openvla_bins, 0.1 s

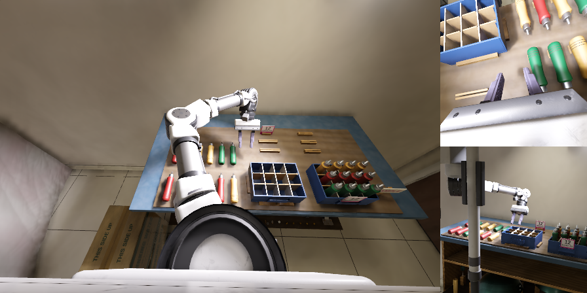R 122 -6 731, -2 98 22, -100 -2 2, 42. Base. Camera 1451, 0 -61 -79

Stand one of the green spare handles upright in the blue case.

128 128 128 128 128 128 97 130 139 128
